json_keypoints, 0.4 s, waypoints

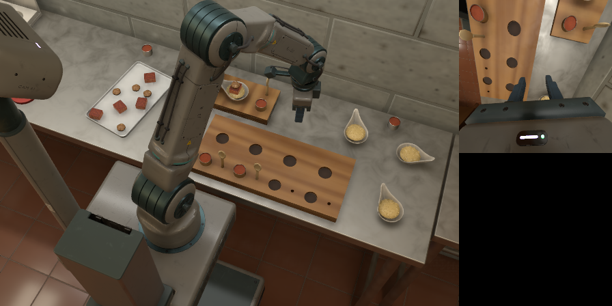R 476 -189 162, 1 -1 -100, 96 28 1, 42. Base. Camera -364 -349 1279, 49 22 -85, 39 -92 -1
{"arm": {"points": [475.2, -187.8, 282.3, 446.8, -197.4, 162.1, 505.8, -180.0, 162.5]}, "base": [0.0, 0.0, 0.000]}

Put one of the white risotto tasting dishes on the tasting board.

{"arm": {"points": [512.2, -260.1, 282.1, 484.0, -308.5, 162.2, 542.5, -213.5, 162.0]}, "base": [-0.1, 0.0, -0.001]}
